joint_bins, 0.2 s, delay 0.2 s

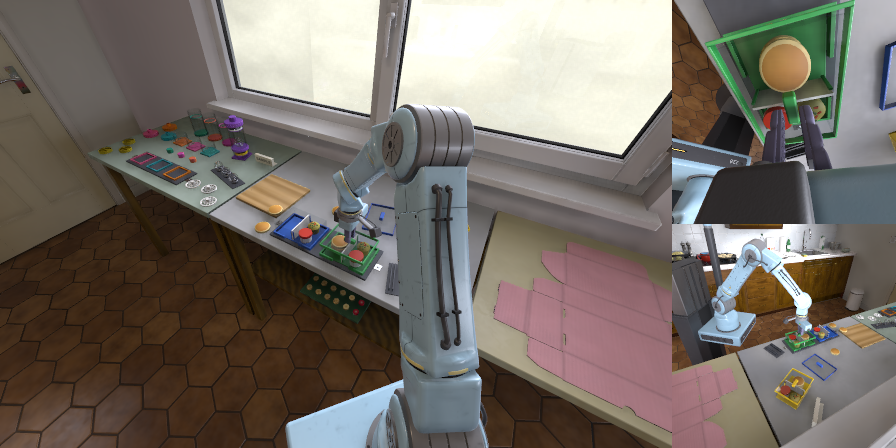R joints 16 34 13 105 -24 49 -49, 559 -56 885, 1 0 -100, 65 -76 1, 16. Torso joints 467. Base. Head -18 42. Camera 20 159 1462, 71 -23 -67, -31 -95 0

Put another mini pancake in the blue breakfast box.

114 135 129 108 122 144 129 225 128 128 128 128 128 128
